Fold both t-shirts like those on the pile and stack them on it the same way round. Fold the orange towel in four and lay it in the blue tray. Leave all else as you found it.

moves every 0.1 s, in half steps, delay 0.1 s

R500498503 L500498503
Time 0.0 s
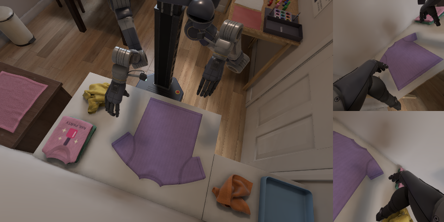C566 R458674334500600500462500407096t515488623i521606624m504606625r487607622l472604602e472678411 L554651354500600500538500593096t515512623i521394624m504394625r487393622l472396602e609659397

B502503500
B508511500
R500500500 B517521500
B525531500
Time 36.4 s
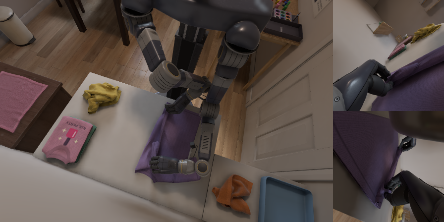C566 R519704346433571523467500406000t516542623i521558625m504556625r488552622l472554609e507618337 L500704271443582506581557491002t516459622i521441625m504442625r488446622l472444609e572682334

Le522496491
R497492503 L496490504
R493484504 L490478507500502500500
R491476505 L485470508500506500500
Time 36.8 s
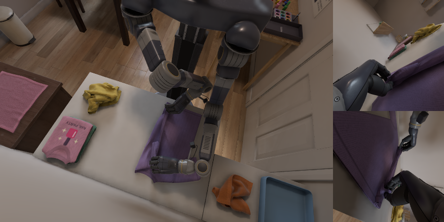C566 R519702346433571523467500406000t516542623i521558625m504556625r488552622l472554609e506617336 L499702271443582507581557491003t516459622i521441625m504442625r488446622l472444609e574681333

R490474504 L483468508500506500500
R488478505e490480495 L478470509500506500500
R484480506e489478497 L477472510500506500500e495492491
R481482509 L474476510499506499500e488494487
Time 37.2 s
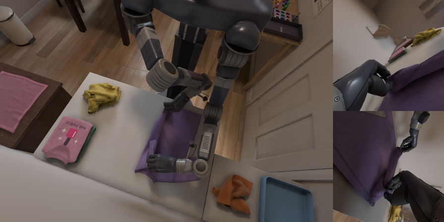C566 R516697346433571523467500406000t516542623i521558625m504556625r488552622l472554609e504613336 L495696273443582509581557487003t516459622i521441625m504442625r488446622l472444609e573680330

R480488510499500499500 L470480511499508496500
R477490510500500497500 L468482513499510496500
R474494510499500496500 L468488513499508496500
R475496512499500496500 L465490513497508494500
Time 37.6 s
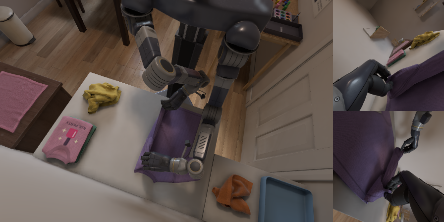C566 R512695348434572523467500406000t516542623i521558625m504556625r488552622l472554609e499611334 L489692275446584512581555482003t516459622i521441625m504442625r488446622l472444609e570678327

R475498512499500496500 L465490513497510494500
R475498512 L465492513497510494500
R474500510497502497500 L465496513499508493500
R475502512 L465500513497510494500
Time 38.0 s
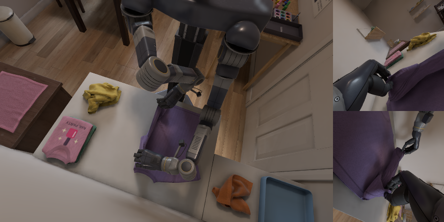C566 R506695350436574522467500406000t516542623i521558625m504556625r488552622l472554609e495610333 L482691277451586515582551475003t516459622i521441625m504442625r488446622l472444609e566674323

R475504512500500497500e485496498 L467504514497510494500
R477508510500500497500e487494498 L468508513496510493500
R478512509497502497500 L470512511496510493500
R481514509 L471516513497508494500
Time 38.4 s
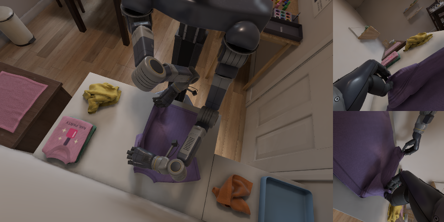C566 R501696352438575522466500406000t516542623i521558625m504556625r488552622l472554609e492610333 L475692279457589516583546468003t516459622i521441625m504442625r488446622l472444609e561671319

R481516509500502497500 L473518511497508494500
R491510505 L488512508499504499500
R507502499501500504500 L511498498501496504500
R520496495502498509500 L527492494502490509500
